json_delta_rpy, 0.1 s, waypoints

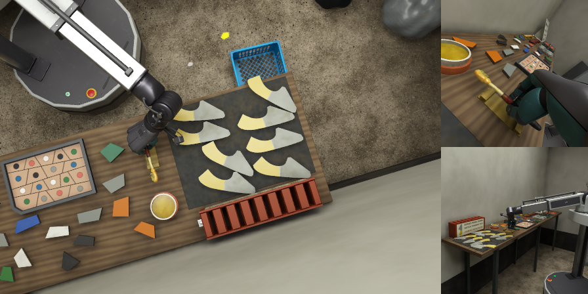R 660 -283 847, 7 -15 -99, -57 -82 8, 6, tips 15 38 122, 21 61 122, 5 56 123, -12 56 119, -28 56 107. Base. Camera 924 -278 2144, -4 8 -100, 90 44 0

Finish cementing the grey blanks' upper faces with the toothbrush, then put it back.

{"arm": {"position": {"x": -0.9, "y": 1.8, "z": -14.0}, "rotation": {"roll": 0.4, "pitch": 0.0, "yaw": -0.1}, "grip": 0.00, "thumb": {"thumb_x": -1.1, "thumb_y": 13.6, "thumb_z": -5.0}, "index": {"index_x": -0.2, "index_y": -4.0, "index_z": -0.9}, "middle": {"middle_x": 0.2, "middle_y": -9.6, "middle_z": -4.9}, "ring": {"ring_x": 0.0, "ring_y": -0.1, "ring_z": 0.0}, "little": {"little_x": 0.0, "little_y": 0.0, "little_z": 0.1}}, "base": {"forward": -0.8, "left": 0.6, "turn_left": 0.0}}
